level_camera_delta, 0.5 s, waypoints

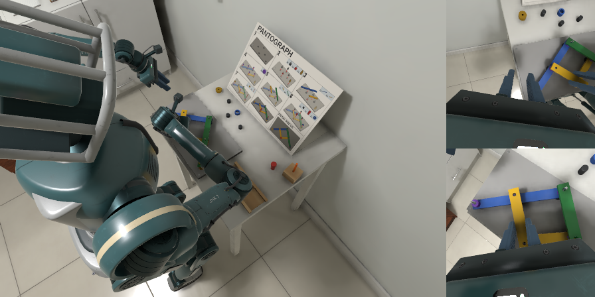R -194 868 607, 6 87 49, 99 0 -13, 21. L -252 812 765, 49 87 9, 18 0 -98, 27. Base. Camera 928, -3 87 50, 100 4 0

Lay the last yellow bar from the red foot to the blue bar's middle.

R500506500500500500494 L500500500 B500500500
